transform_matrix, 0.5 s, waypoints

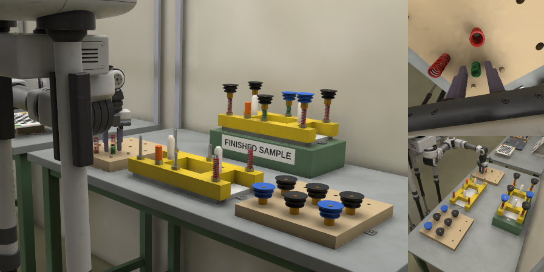R 570 346 22, 0 0 -100, 92 -40 0, 32. Base. Camera -397 -976 407, 71 67 -21, 69 -72 2
matrix: 0.396 0.918 0.003 0.570 0.918 -0.396 0.001 0.346 0.002 0.003 -1.000 0.022; gripper: 0.032
base: 0.000 0.000 0.000

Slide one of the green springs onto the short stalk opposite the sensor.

matrix: 0.396 0.918 0.003 0.570 0.918 -0.396 0.001 0.346 0.002 0.002 -1.000 0.023; gripper: 0.000
